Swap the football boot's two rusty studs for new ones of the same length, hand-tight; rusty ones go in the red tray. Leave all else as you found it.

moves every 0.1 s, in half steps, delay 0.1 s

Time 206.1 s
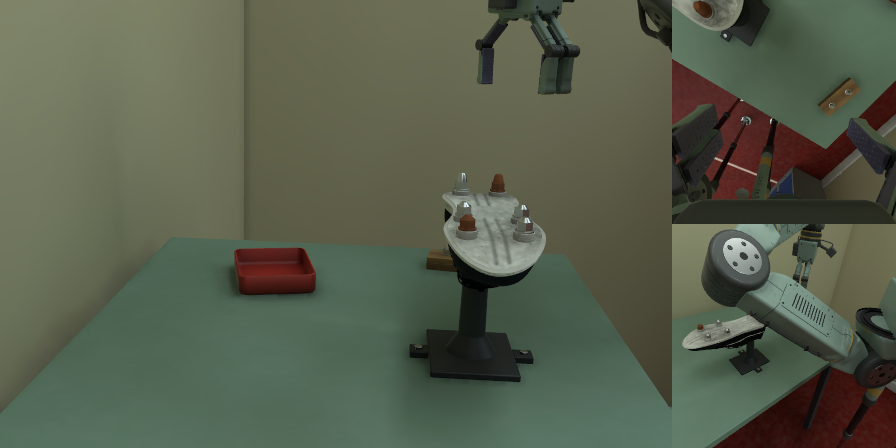C514 R560524528500600500450500587120e585496447

hold
B497497496
B489490486
B478482474
B467474463
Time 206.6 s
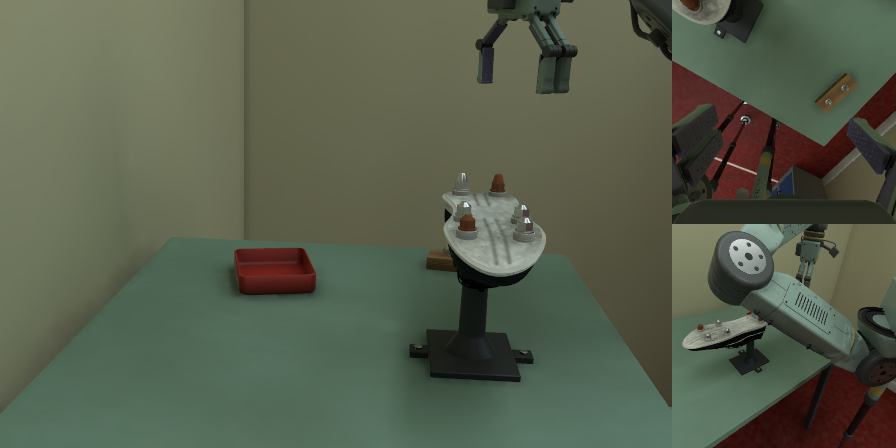C514 R561524534500600501452499588120e584496451

B461468455
B459466452
B460468452
B463471457
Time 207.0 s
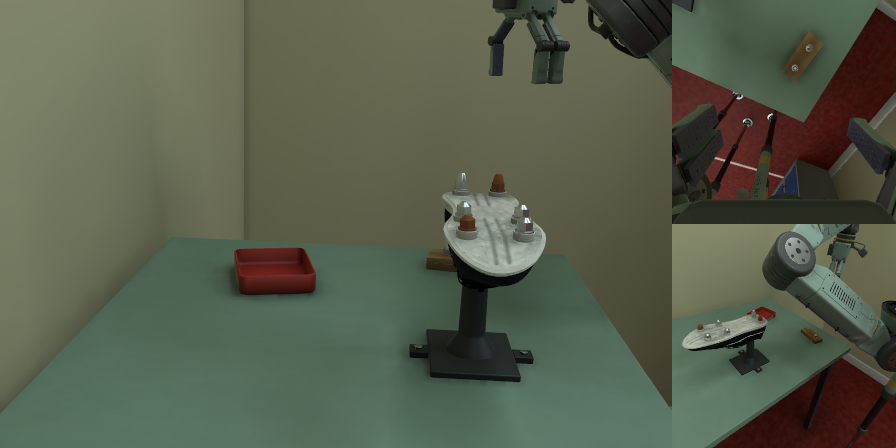C514 R570524571500600500464500593120e582496482

B472478468
B483486481
B494495492
hold
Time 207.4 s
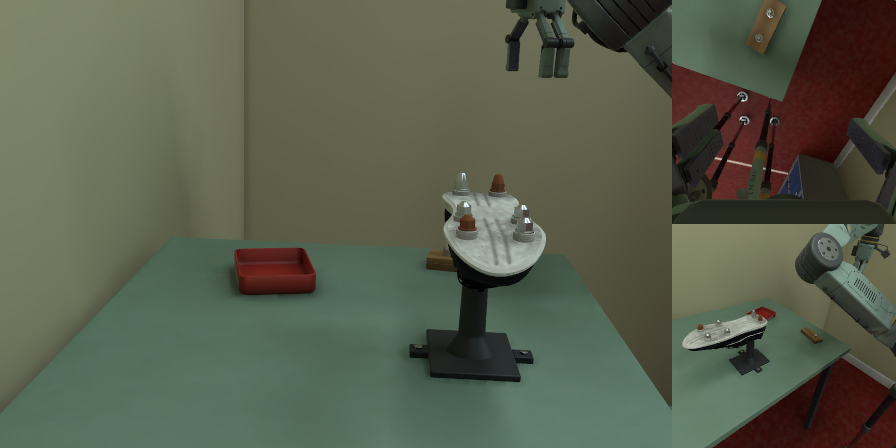C514 R579524593500600500472500596120e583495508

hold
hold
hold
hold
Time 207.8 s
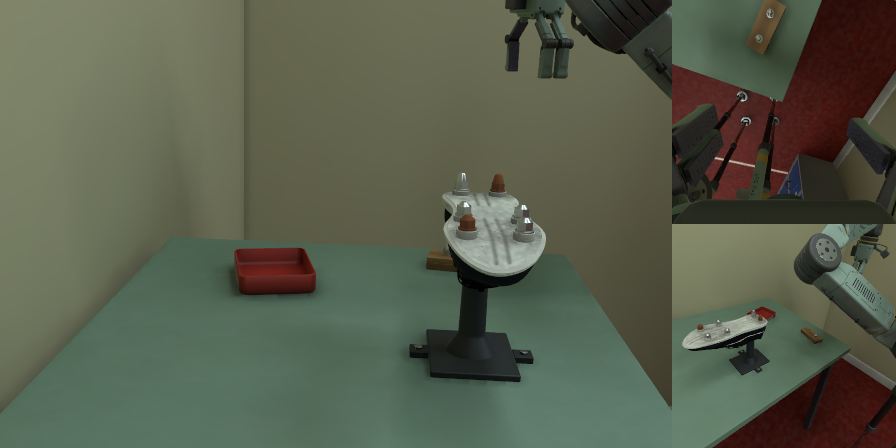C514 R579524592500600500472500596120e583496508

hold
R492502473500498500460
R484504446500498500460
R475506417500496500460
R470508404500494500460e549528426
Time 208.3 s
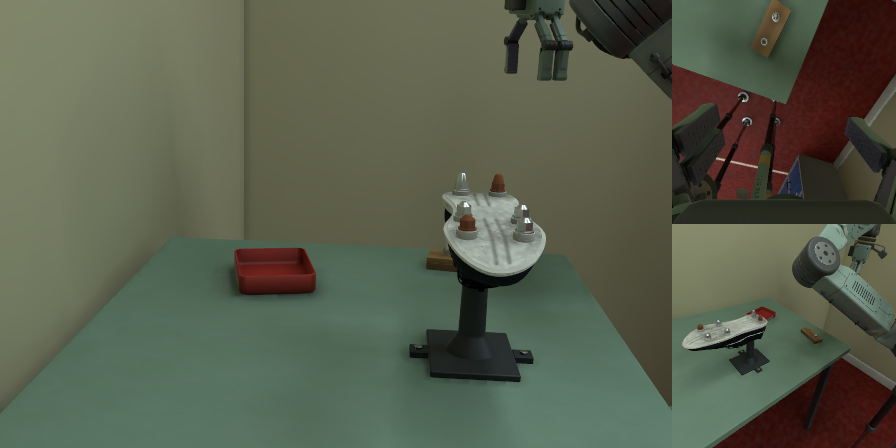C514 R577525587500600500472500596115e585498504

R469508396500494500460e571514422
R472506397500496500460e584500428
R469508396498496501460e577506439
R469508396498494501460e577502450
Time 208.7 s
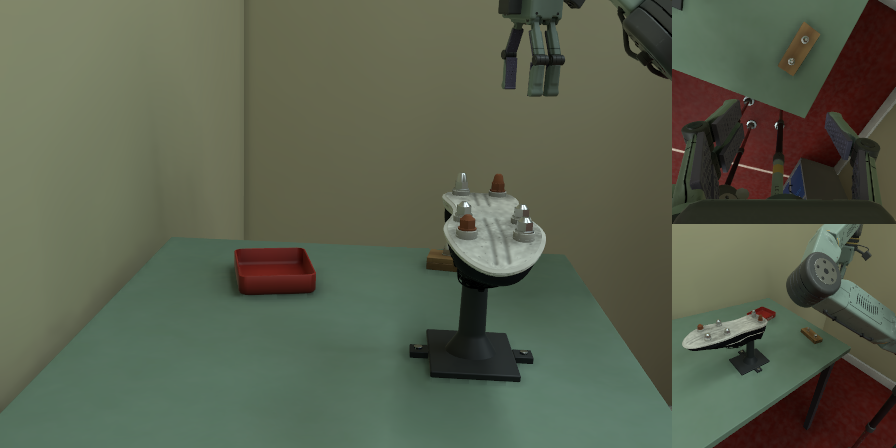C514 R572526568500600501468499595085e598503487

R470508398498494501465e581494459
R470506398498494501500e577494465
R470506398498494501500e569494474
R469508396e562496479
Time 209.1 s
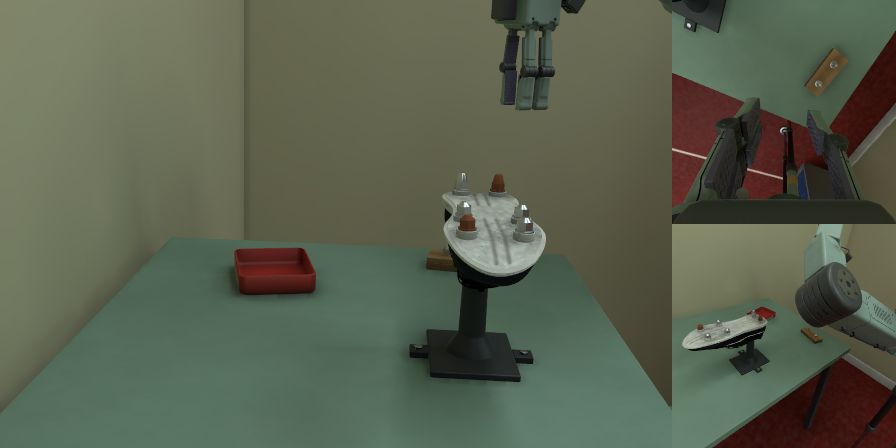C514 R564528544500600501464499593044e614503478

R470508398498496501500e544508481
R469508396498494501500e539506485
R467508395500494500500e540496492
R468508399498494501500e528500494
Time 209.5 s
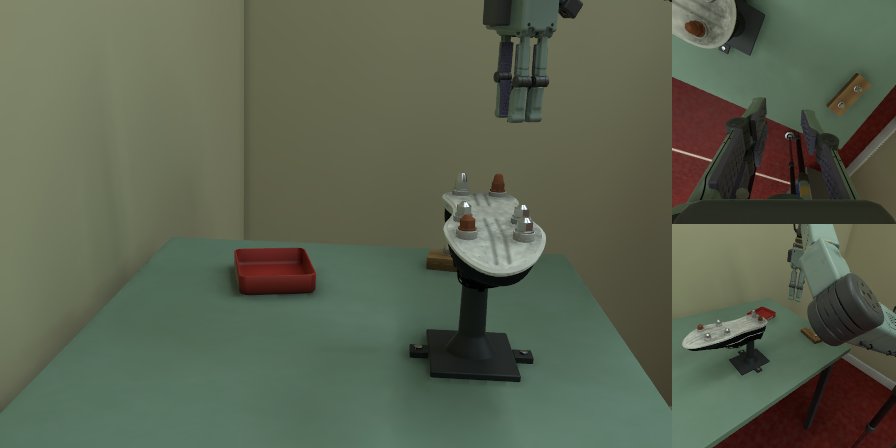C514 R558530522500600500461500592036e625504473

R469506401498494501500e514510492
R470508402498494501500e506512493
R474506420e508498499
R483504444498498501500e510484505
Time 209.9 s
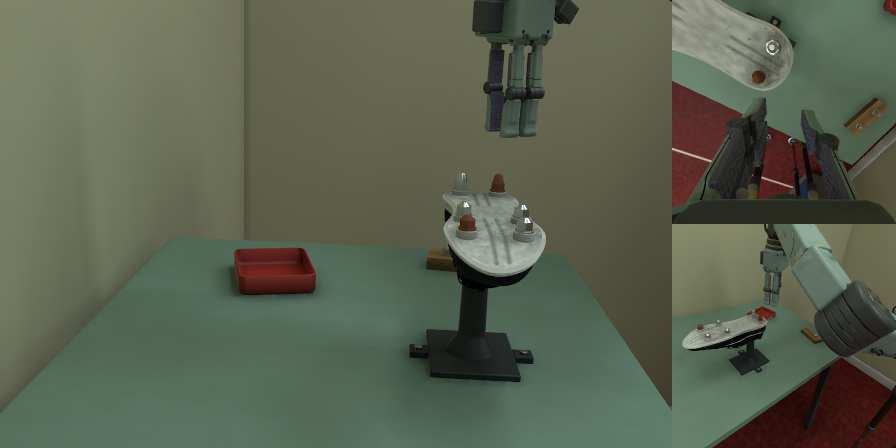C514 R552531503500600501458500591036e630505472

R489502472e508482505
hold
hold
R500498500
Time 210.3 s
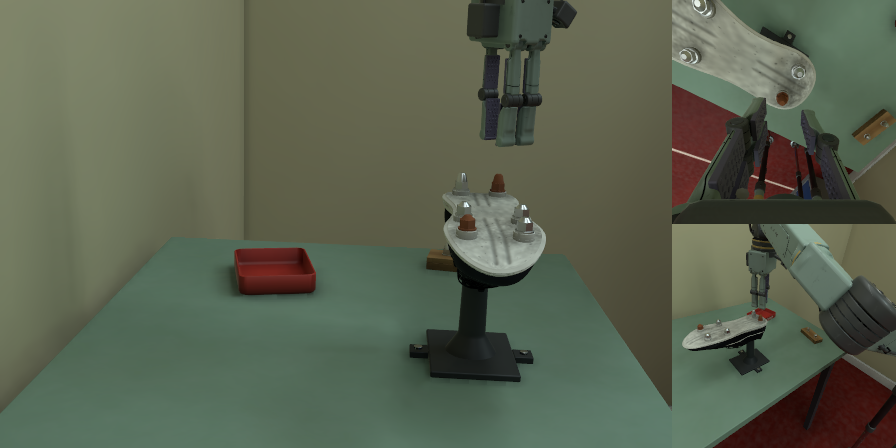C514 R549532492500600500456500590036e631503472

R500502500500498500487
R497522499
R496542495
R496554495
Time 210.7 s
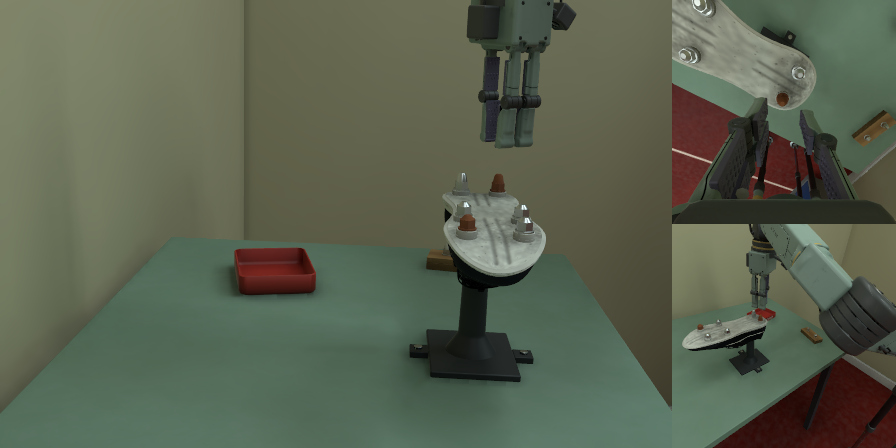C514 R549533492500600500456500590030e631504472

R499552498
R500540500
R500522500
R500510500
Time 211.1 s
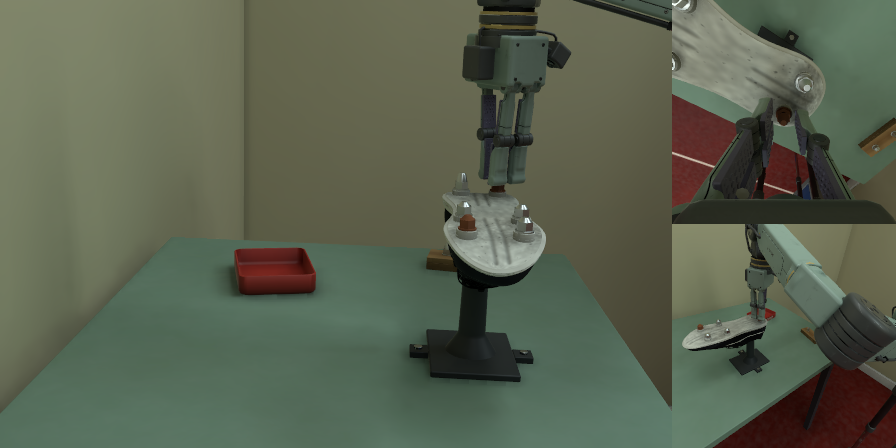C514 R549544492500600500456500590023e632509470

hold
hold
hold
R500500500500500500477
hold
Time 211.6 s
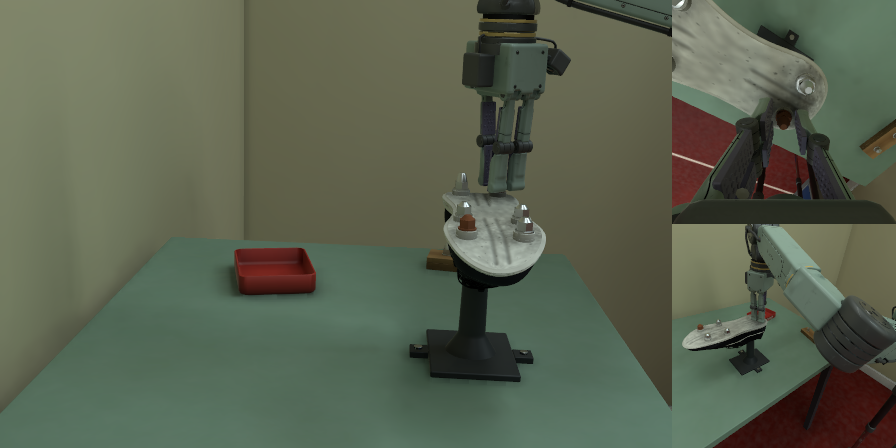C514 R549545492500600500456500590023e632509469

hold
hold
hold
hold
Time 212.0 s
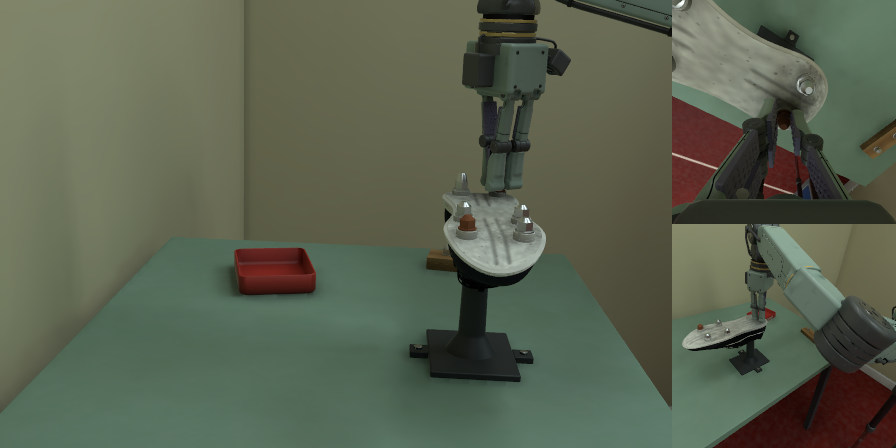C514 R549545491500600500455500590014e632509469

hold
hold
R500500500500494500500
R500500500500480500500
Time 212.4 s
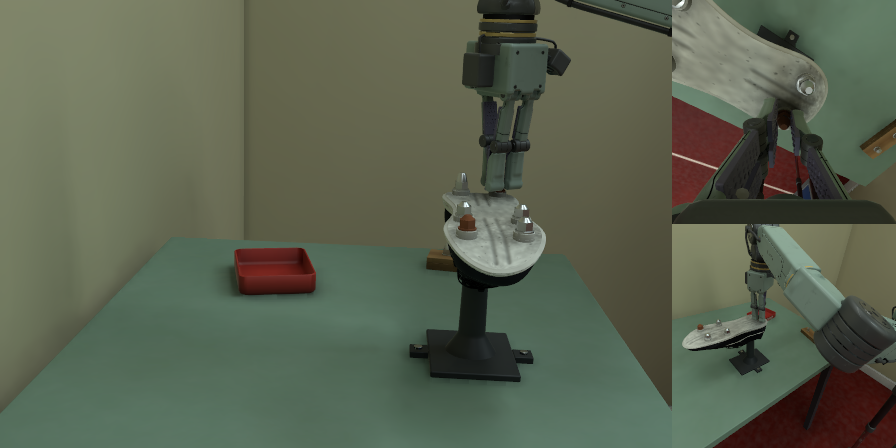C514 R549545491500600500455500590013e632510469

R500500500500462500500
R500500500498446501500
R500500500498426501500
R500500500501404502500e516464513
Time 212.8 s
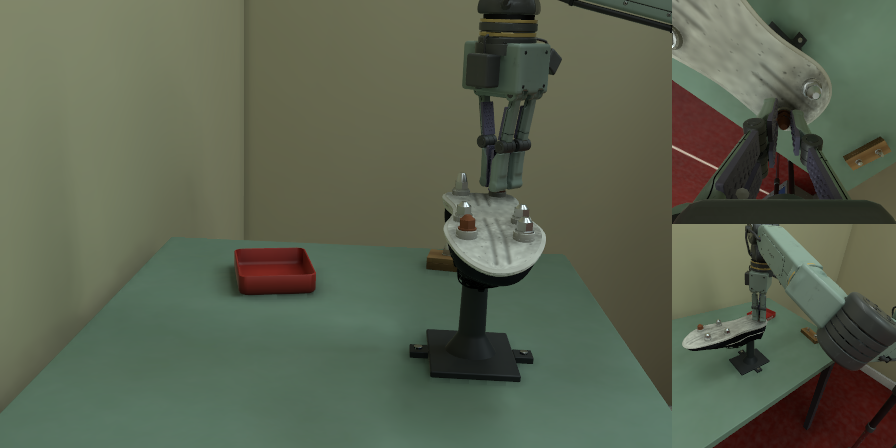C514 R549545491500600500435500576013e633507470

R502500499501390502500
R500500500500386500500e507482508
R500500500500384500500e503492503
R501500502500384500500e501504497
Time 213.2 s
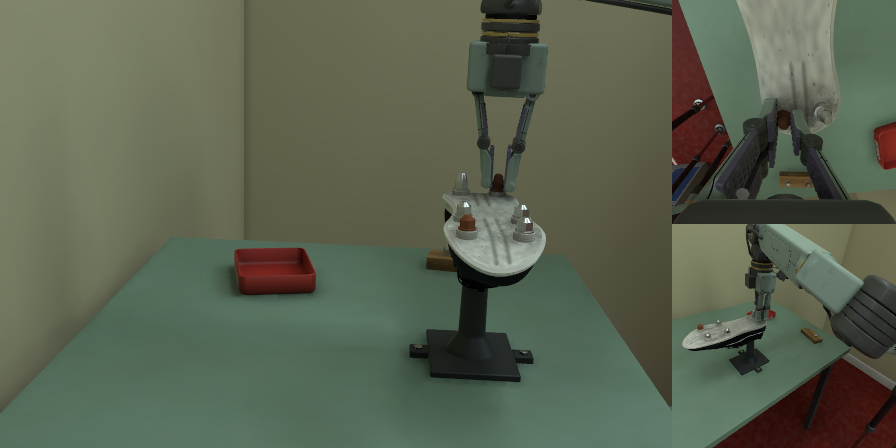C514 R549545491500600500401500511013e636501472

R501500502500384500500e501506497
R501500502500388500500e501506497
R501500502501386502500e502500499
R499500503501384502500e502500499
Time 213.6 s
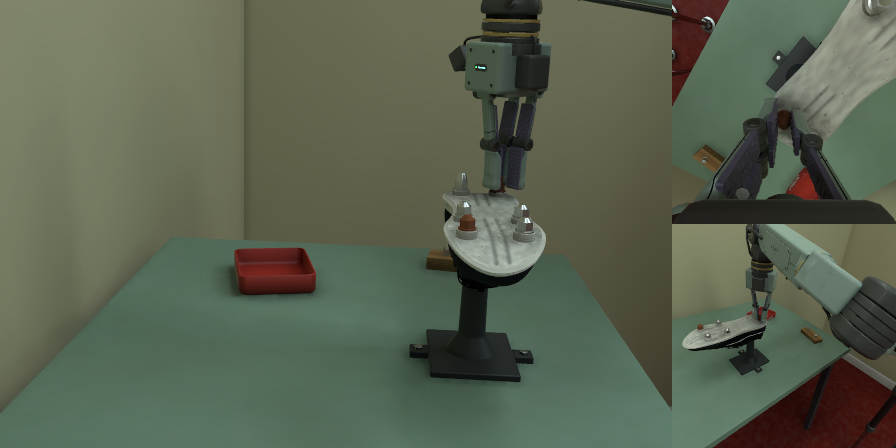C514 R549545491500600500425500434013e636502472

R499500503500386500500e501498502
R499500503500388500500e501498502
R499500503500384500500e499508496
R499500503498386501500e500500500
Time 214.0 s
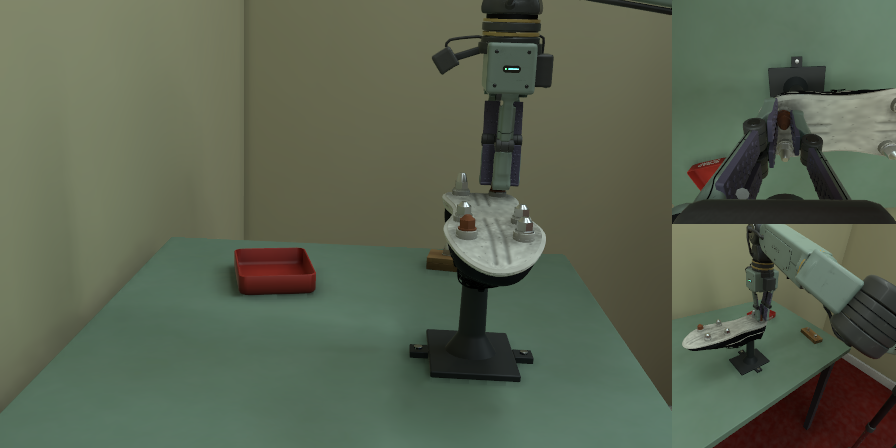C514 R550545492500600500500500400013e636501472

R498500501498384501500e497502499
R498500501501386502500e500498500
R496500501501384502500e497506497
R496500501500384500500e499496503
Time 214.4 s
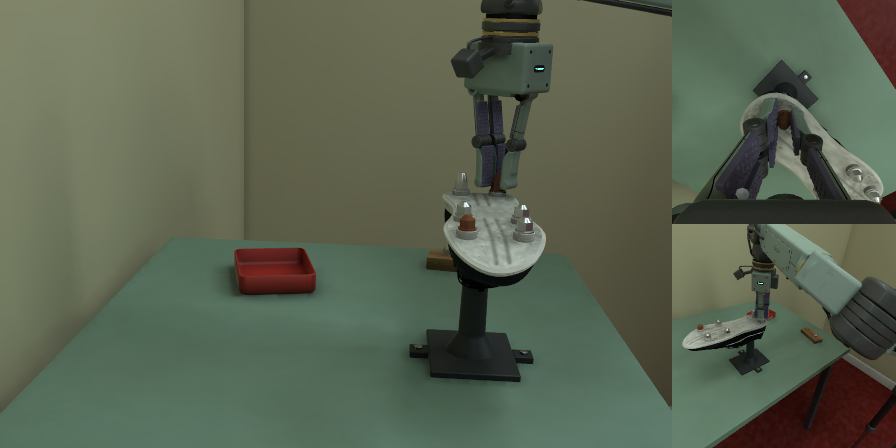C514 R549545492500600500574500432013e636501472

R496500501500384500500e498500501
R497500499498386501500e501494504
R497500499498388501500e498500501
R497500499500386500500e501492504
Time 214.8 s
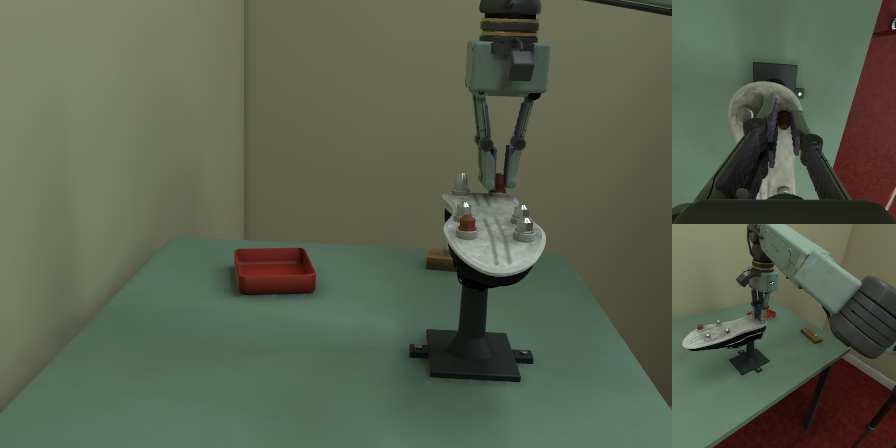C514 R549545492500600500600500510013e635501473

R497500499501392502500
R497500499498408501500e505486507
R499500498498436501500e497506497
R500500500500470500500
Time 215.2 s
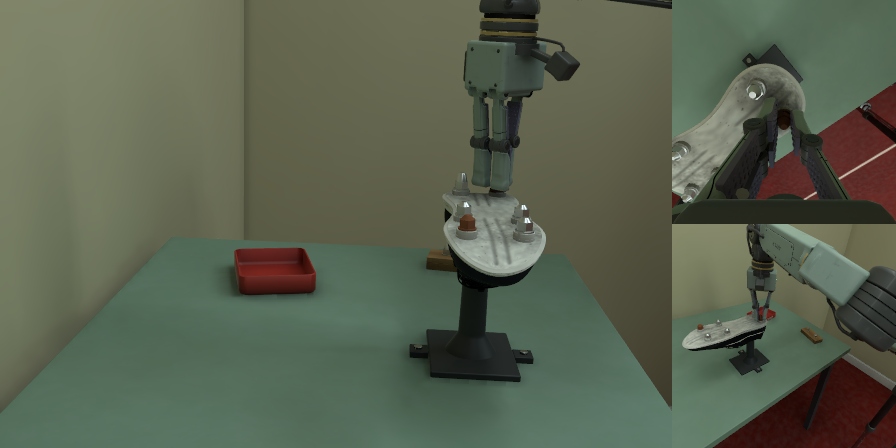C514 R549545492500600500565500576013e636498474

R500500500
hold
R500500500500500500500
R500500500500500500510
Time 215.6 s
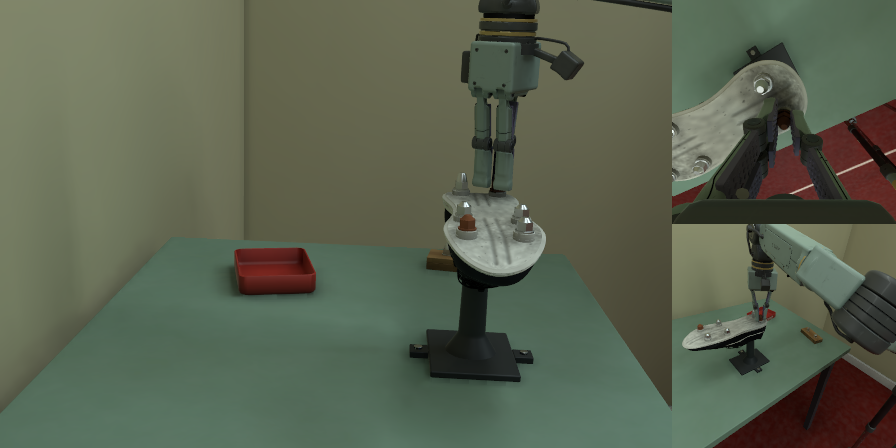C514 R549545492500600500555500584013e636500473

R500500500500500500508
hold
hold
hold
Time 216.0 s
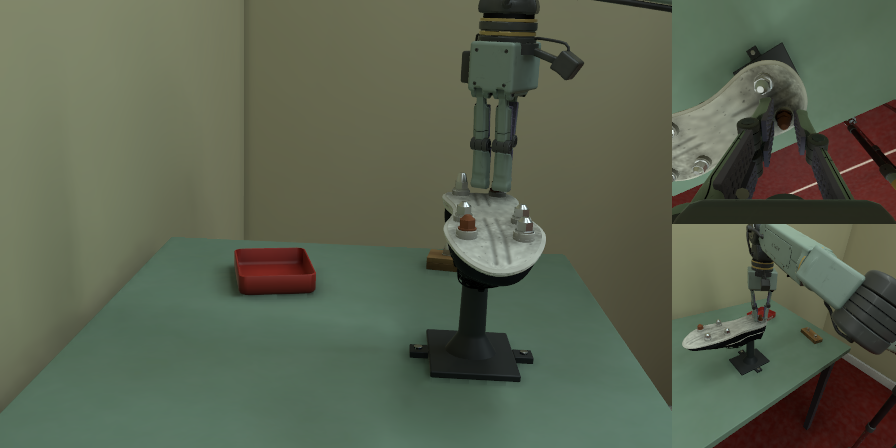C514 R549545492500600500554500584021e636500473

hold
R500500500500526500500
R502500499500570500500
R501500497500600500500
R501500497500614500500e487544483
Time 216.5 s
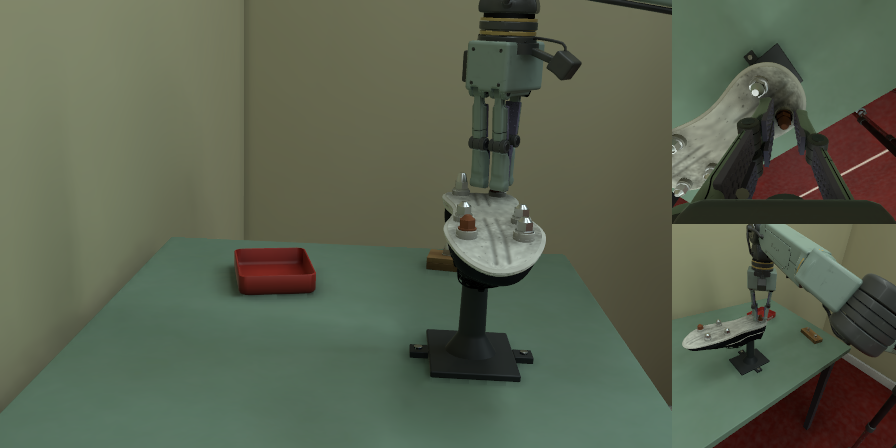C514 R549545492500600500572500570021e635502472

R500500500500616500500
R501500502500616500500e490528491
R500500500500612500500e497508497
R500500500499614498500
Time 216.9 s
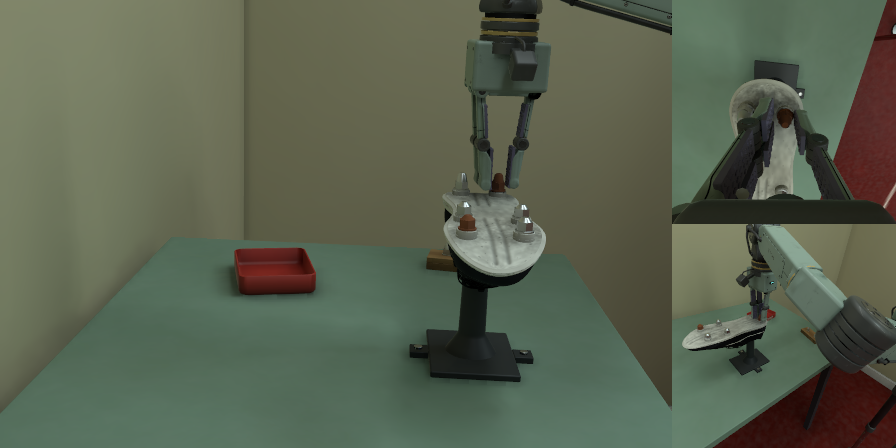C514 R549545492500600500600500493021e633510469

R500500500500616500500e500498500
R500502500500614500500e503496501
R502500499498616501500e505490502
R500500500500616500500
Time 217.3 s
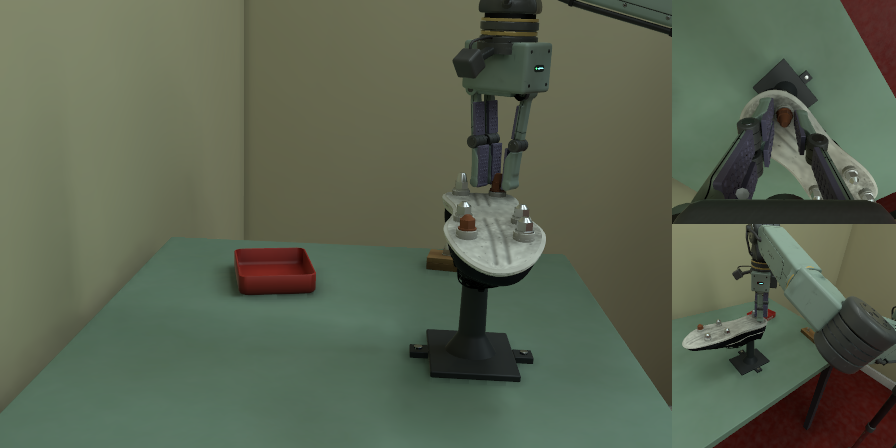C514 R549545492500600500563500422021e633510469

R500500500500614500500e500500500
R500502500500616500500e500502500
R500498500500616500500e503490503
R500500500500616500500e498498501
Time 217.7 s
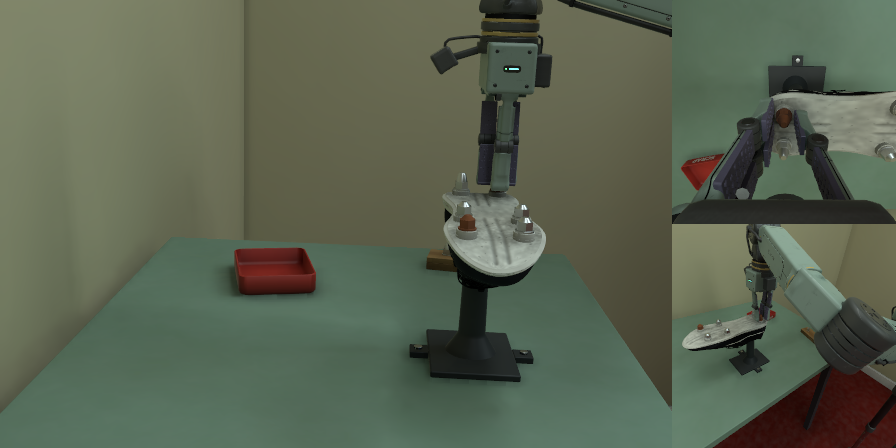C514 R549545492500600500484500401021e633510469

R499500498500614500500e498500501
R500500500500614500500e498502501
R500500500500614500500e498498501
R500500500500614500500e500498500
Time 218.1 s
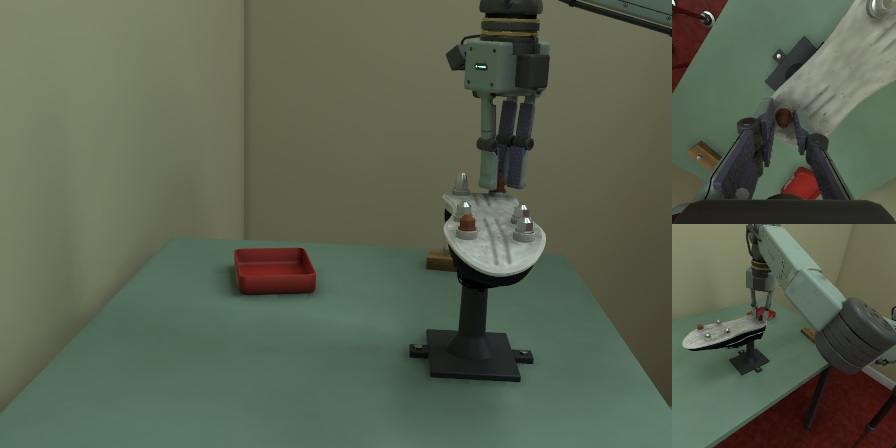C514 R549545492500600500416500446021e633510469

R500500500500612500500e497504499
R500500500500614500500e498500501
R500500500500616500500e498500501
R500500500500616500500e501494502
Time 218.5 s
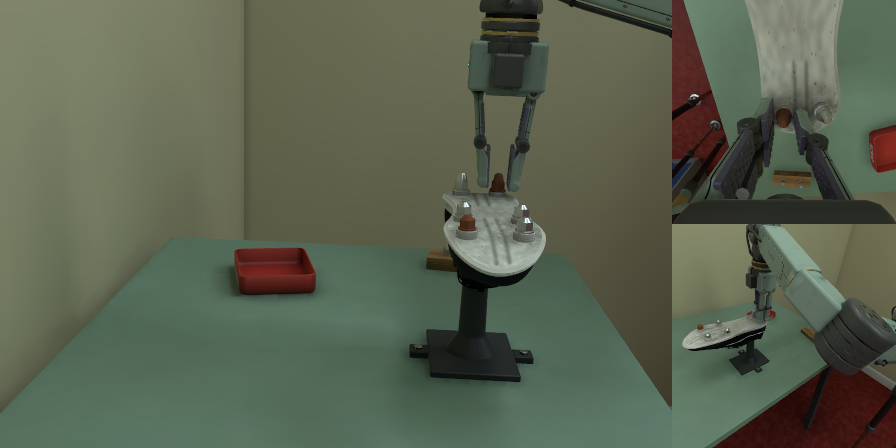C514 R549545492500600500403500526021e633510469

R500500500500600500500
R500500500500580500500e495510498
R500500500500552500500
R500500500
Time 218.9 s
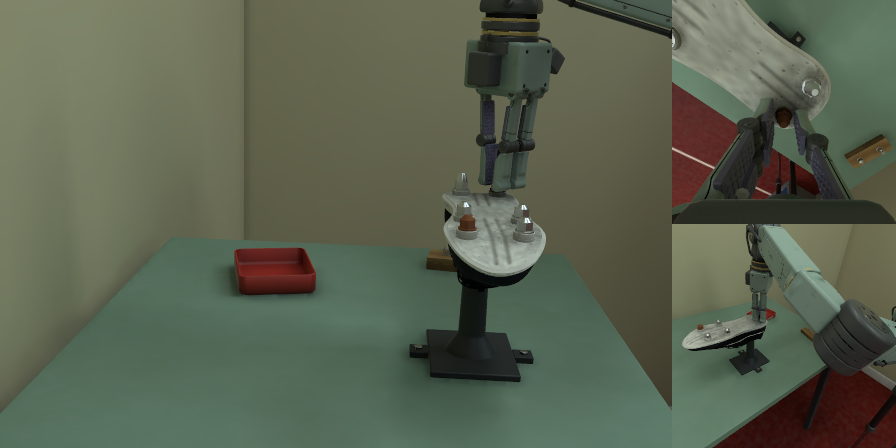C514 R549545492500600500446499584021e632511469

hold
R500500500500500500500
R500500500500500500479
hold
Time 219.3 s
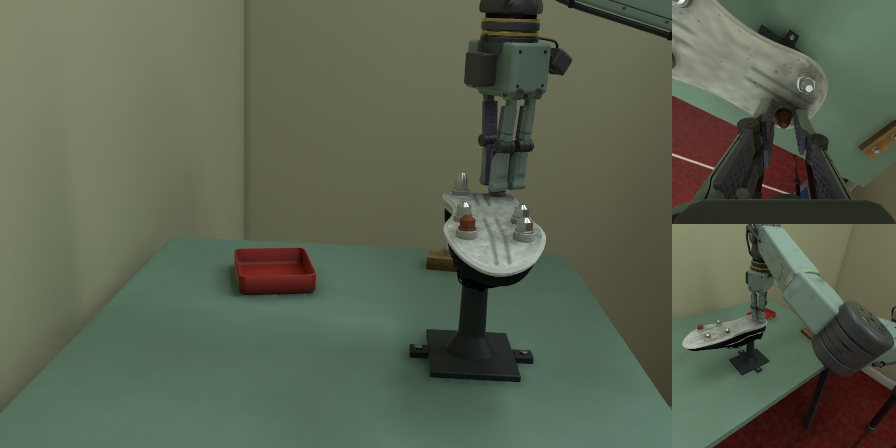C514 R549545492500600500455500589021e632512469

hold
hold
hold
hold
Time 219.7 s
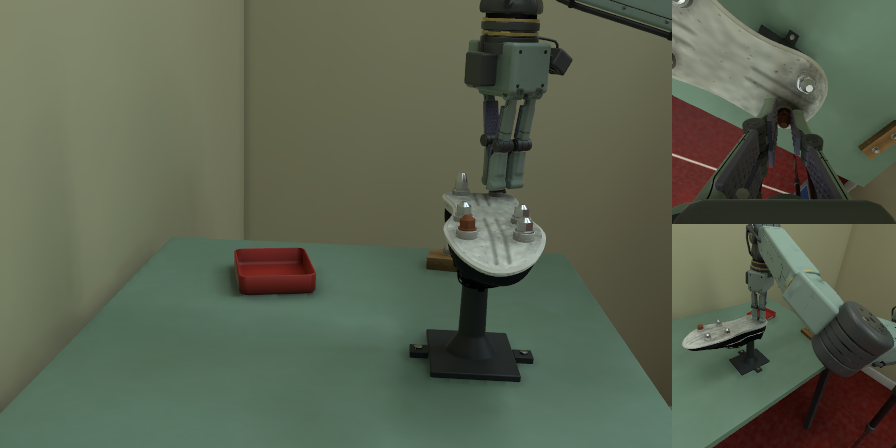C514 R549545492500600500454500589014e632512469

hold
hold
R500500500500476500500
R500500500500432500500
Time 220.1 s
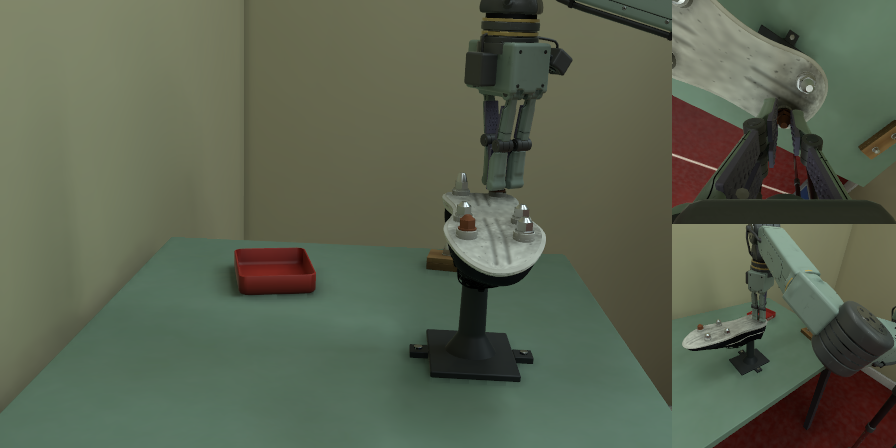C514 R549545492500600500454500589013e632512469

R500500500500398500500
R500500500500386500500
R500500500500386500500
R500500500500386500500
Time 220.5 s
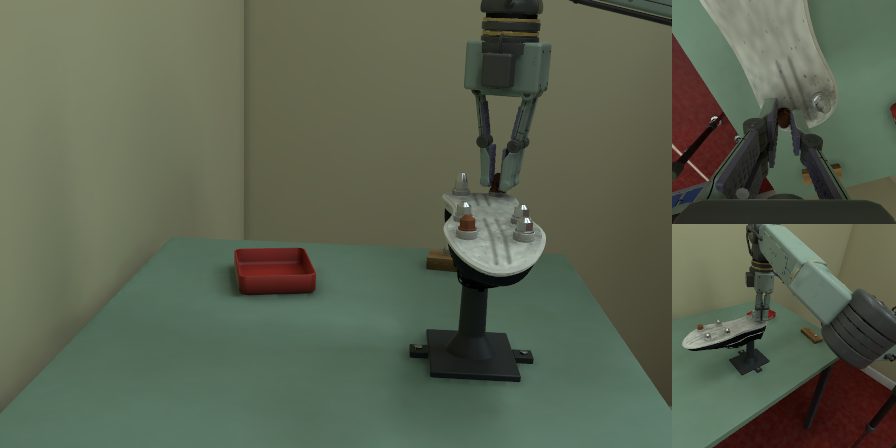C514 R549545492500600500406500535013e634506470

R498500501500386500500e504478509
R498500501500384500500e499494503
R498500501500386500500e497502499
R498500501500386500500e500500500
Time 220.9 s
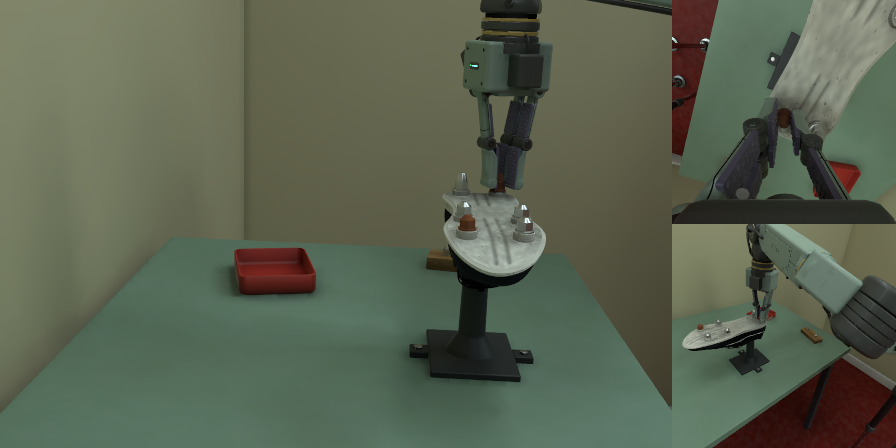C514 R549545492500600500407500463013e636501472

R498500501500386500500e500500500
R498500501501388502500e500498500
R498500501501386502500e502500499
R498500501500384500500e497508497
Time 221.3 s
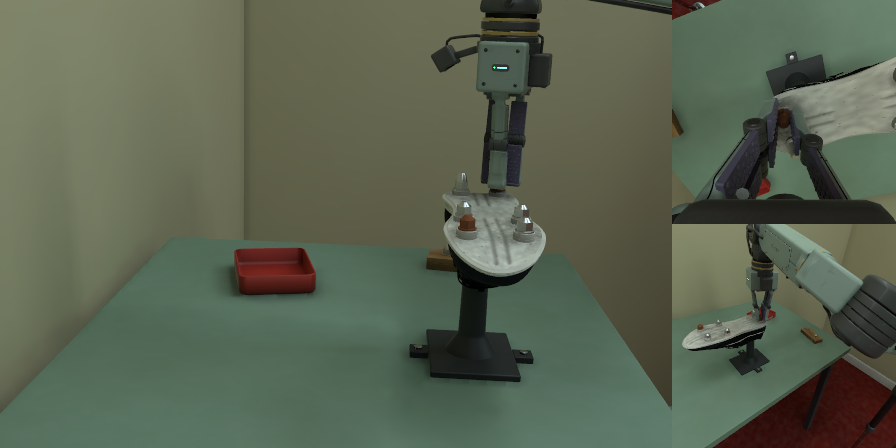C514 R549545492500600500475500403013e636501472

R498500501500384500500e498500501
R498500501498386501500e500502500
R498500501499388503500e503496501
R498500501501386502500e499502498
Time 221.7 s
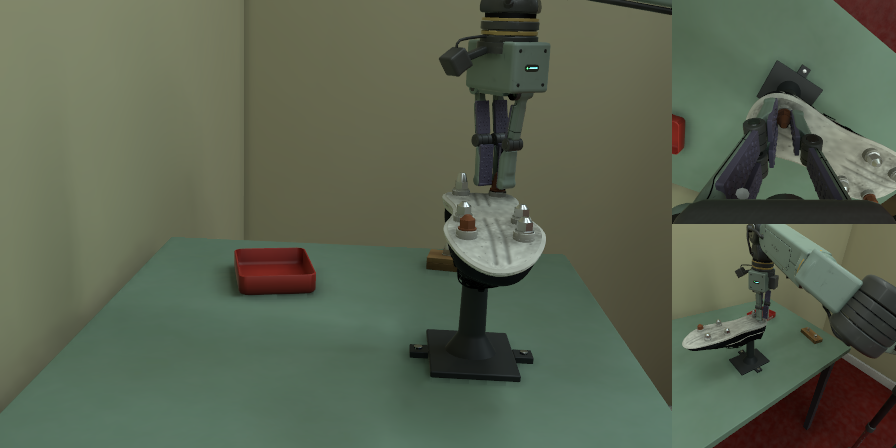C514 R549545492500600500556499417013e635501472

R497500499501386502500e500500500
R497500499500384500500e497506499
R497500499500384500500e501498502
R498500501498386501500e499502498
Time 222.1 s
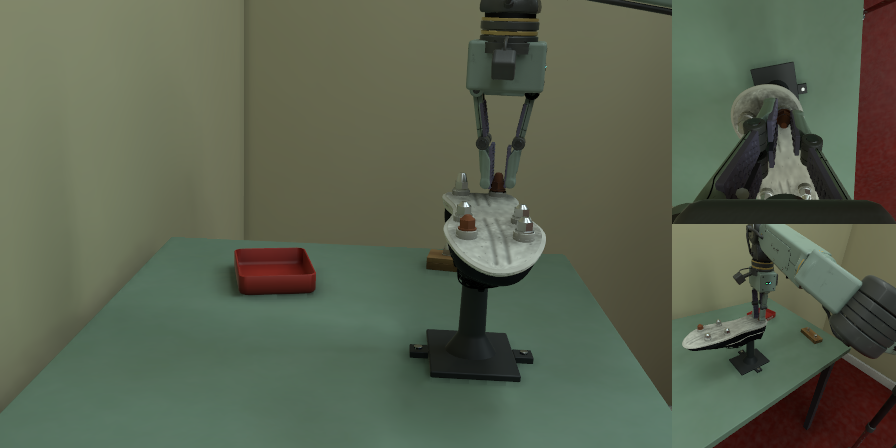C514 R549545492500600500599500486013e635501472

R500500500498386501500e503494501
R500500500500386500500e502500499
R500500500500398500500
R500500500500420500500e505488507
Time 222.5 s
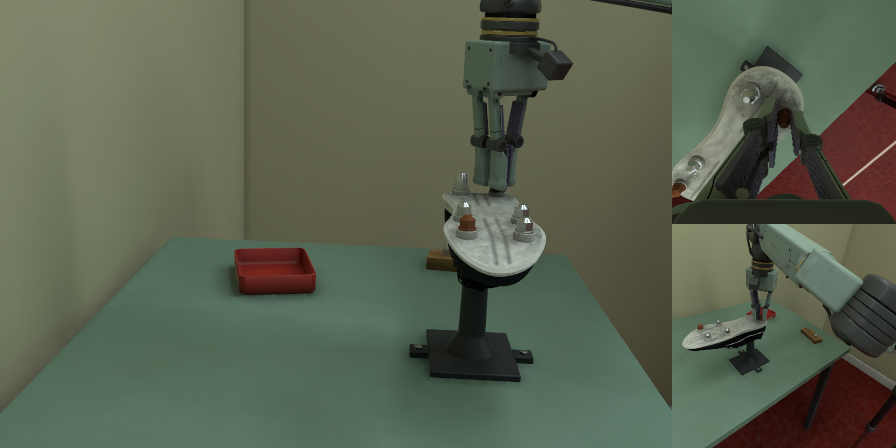C514 R549545492500600500577500563013e636501473

R500500500500450500500
R500500500500478500500
hold
hold
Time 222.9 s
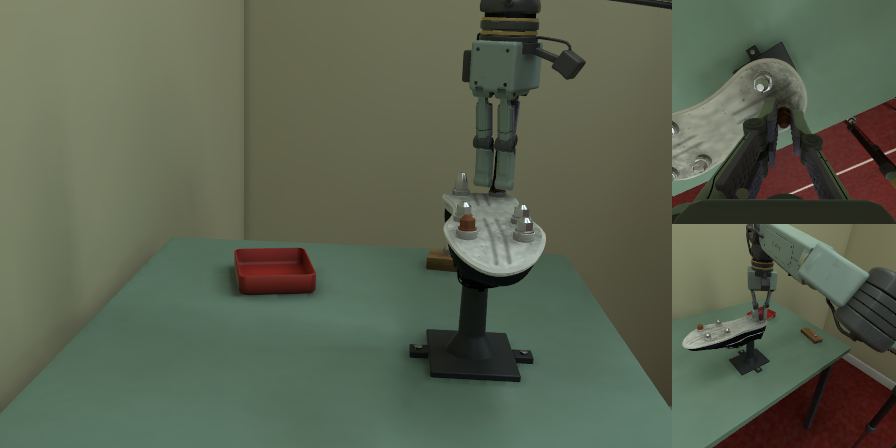C514 R549545492500600500555500584013e636498474

R500500500500500500510
R500500500500500500508
hold
hold
R500500500500524500500
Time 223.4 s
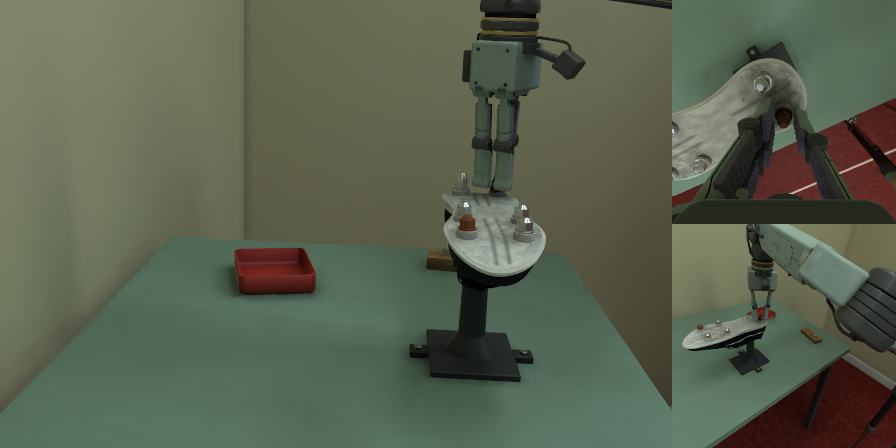C514 R549545492500600500555500584023e636498474

R500500500500568500500
R500500500500602500500
R500500500500614500500
R500500500500614500500
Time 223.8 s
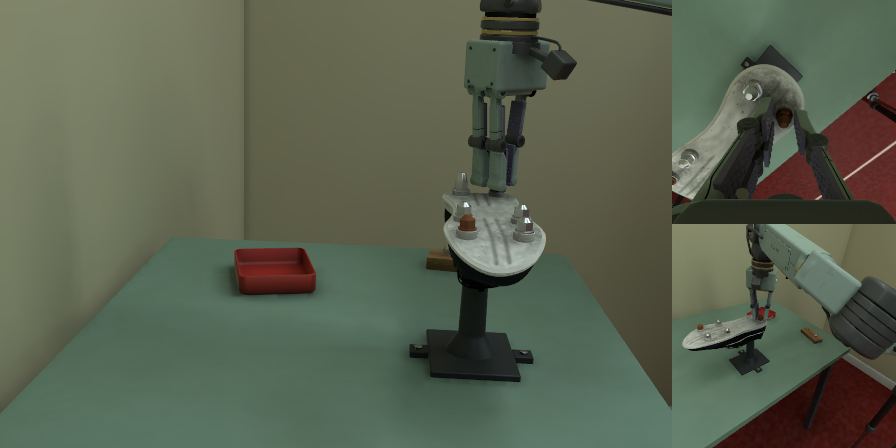C514 R549545492500600500578500562021e635503472

R500500500500614500500e484542485
R500502500500614500500e491520493
R500502500500614500500
R500500500498614501500e498502501
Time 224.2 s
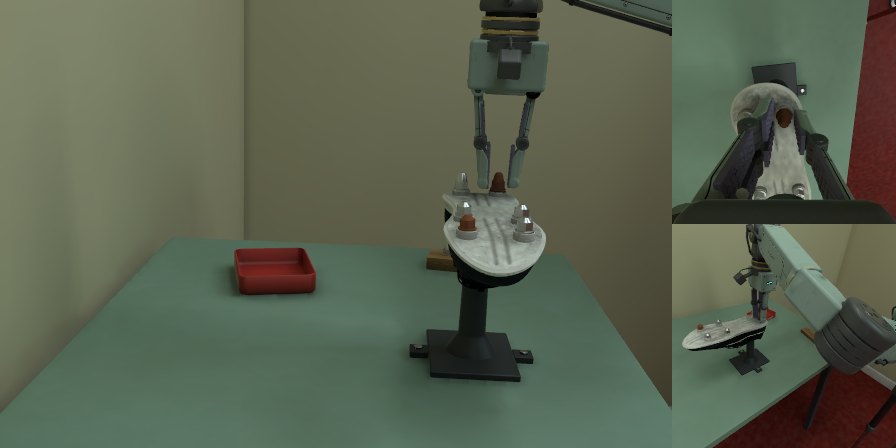C514 R549545492500600500596500473021e633510469

R498500501500614500500e501496502
R500498500500616500500e501494502
R500500500500614500500e501494502
R500500500500614500500
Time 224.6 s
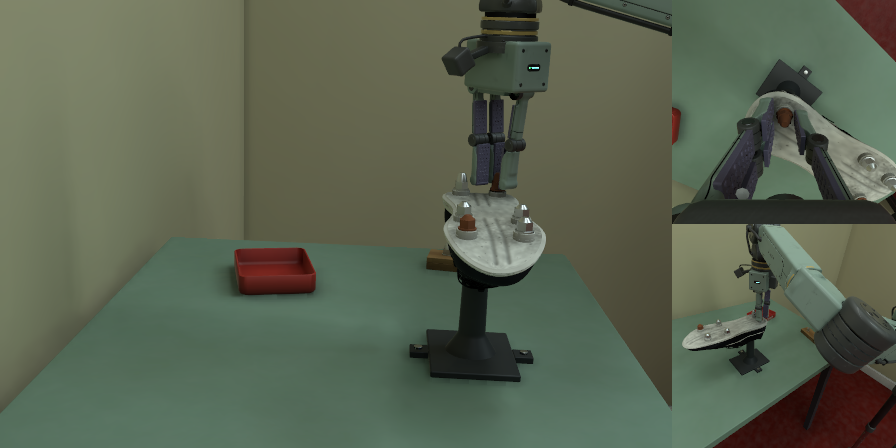C514 R549545492500600500544500410021e632510469

R500500500500614500500e500500500
R500500500500616500500e500500500
R500500500500612500500e503490503
R500500500500614500500
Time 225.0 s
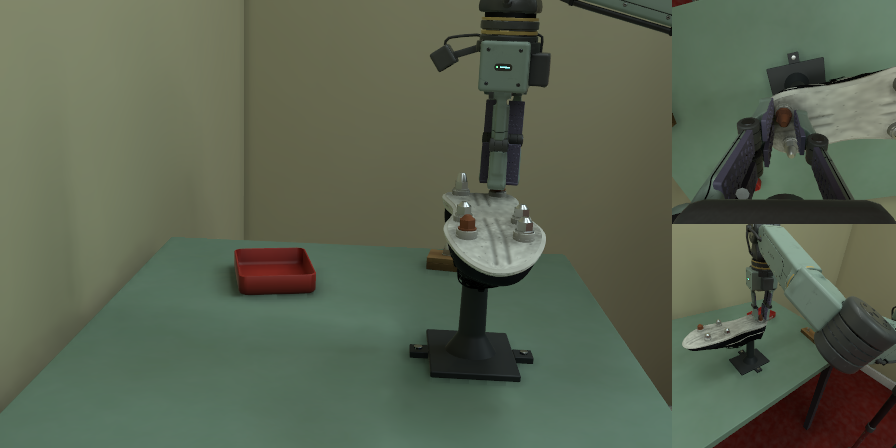C514 R549545492500600500473500404021e633510469

R499500498500616500500e500500500
R500502500500614500500e500500500
R500500500500612500500e501494502
R500500500500614500500e500500500
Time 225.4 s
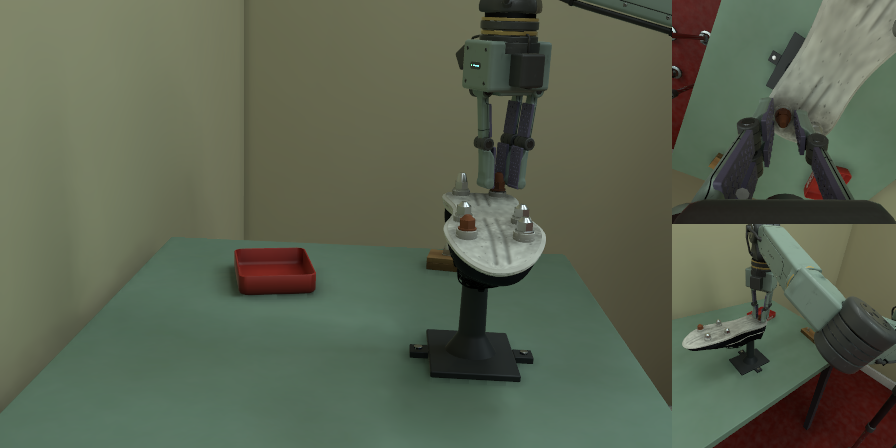C514 R549545492500600500406500465021e633510469

R500500500500614500500e500500500
R500500500500614500500e500500500
R500500500500614500500e500498500
R500500500500602500500e501494502
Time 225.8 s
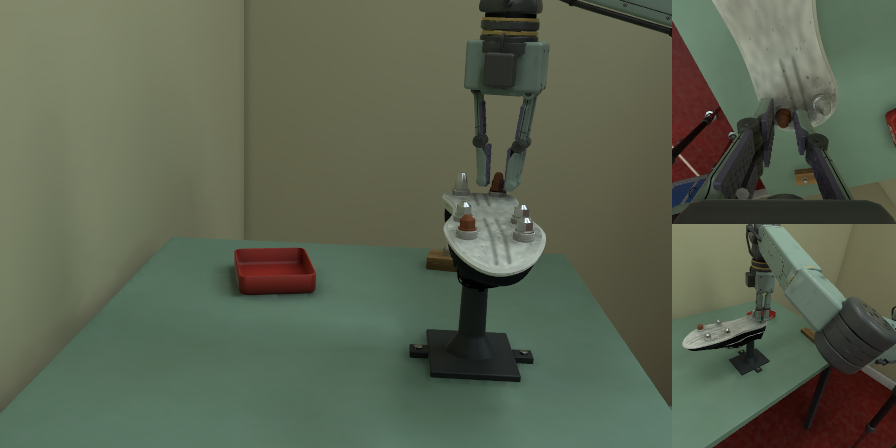C514 R549545492500600500412500547021e633510469

R500500500500580500500
R500500500500550500500
R500500500500522500500
hold
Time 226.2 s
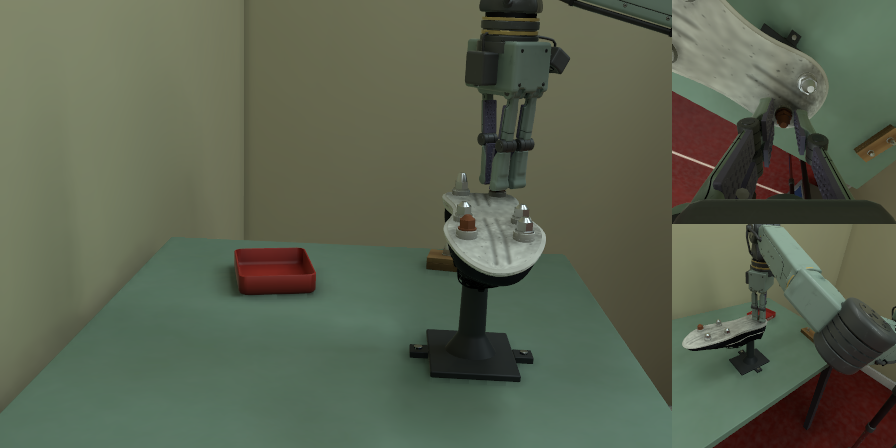C514 R549545492500600500453500588021e632511469

hold
R500500500500500500479
hold
hold
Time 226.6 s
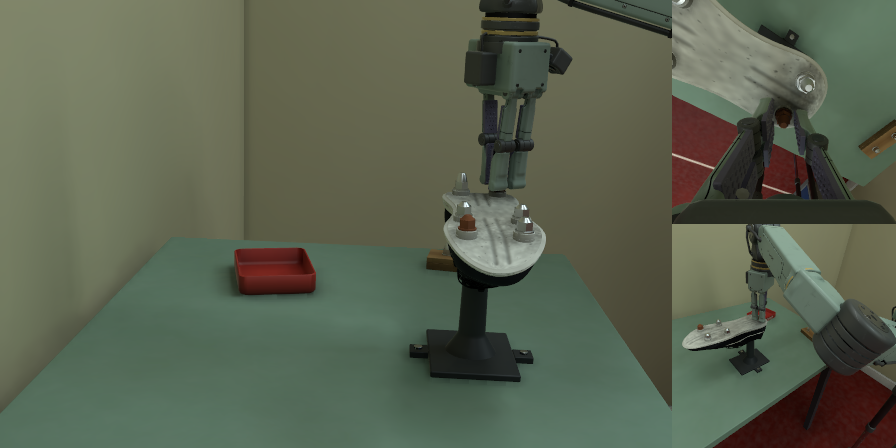C514 R549545492500600500455500589020e632511469

hold
hold
hold
hold
